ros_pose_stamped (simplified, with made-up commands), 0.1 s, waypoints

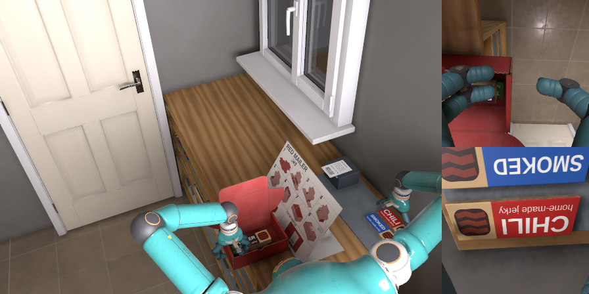R 379 -562 34, 3 -4 -100, 100 6 2, 126, tips 0 -91 135, 12 90 136, -12 90 136. L 384 129 130, 1 0 -100, -4 100 0, 42, tips 0 30 129, 12 -29 131, -12 -29 131. Base. Camera -496 340 1389, 75 -18 -64, -30 -95 -8
right_pose: {position: {x: 0.3786, y: -0.5621, z: 0.0338}, orientation: {x: 0.684, y: 0.729, z: -0.006, w: 0.023}}
right_gripper: {position: 0.1261}
right_thumb: {thumb_x: 0.0000, thumb_y: -0.0911, thumb_z: 0.1348}
right_index: {index_x: 0.0115, index_y: 0.0903, index_z: 0.1361}
right_middle: {middle_x: -0.0115, middle_y: 0.0904, middle_z: 0.1360}
left_pose: {position: {x: 0.3843, y: 0.1292, z: 0.1295}, orientation: {x: -0.019, y: 1.000, z: -0.002, w: 0.005}}
left_gripper: {position: 0.0424}
left_thumb: {thumb_x: 0.0000, thumb_y: 0.0304, thumb_z: 0.1293}
left_index: {index_x: 0.0115, index_y: -0.0291, index_z: 0.1307}
left_middle: {middle_x: -0.0115, middle_y: -0.0290, middle_z: 0.1309}
base: {forward: 0.0000, left: 0.0000, turn_left: 0.000}

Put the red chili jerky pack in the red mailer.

right_pose: {position: {x: 0.3786, y: -0.5619, z: 0.0248}, orientation: {x: 0.684, y: 0.729, z: -0.003, w: 0.023}}
right_thumb: {thumb_x: 0.0000, thumb_y: -0.0910, thumb_z: 0.1358}
right_index: {index_x: 0.0115, index_y: 0.0894, index_z: 0.1361}
right_middle: {middle_x: -0.0115, middle_y: 0.0894, middle_z: 0.1360}
left_pose: {position: {x: 0.3843, y: 0.1297, z: 0.1298}, orientation: {x: -0.017, y: 1.000, z: -0.002, w: 0.004}}
left_gripper: {position: 0.0411}
left_thumb: {thumb_x: 0.0000, thumb_y: 0.0299, thumb_z: 0.1294}
left_index: {index_x: 0.0115, index_y: -0.0292, index_z: 0.1306}
left_middle: {middle_x: -0.0115, middle_y: -0.0291, middle_z: 0.1308}
base: {forward: 0.0001, left: 0.0001, turn_left: 0.001}
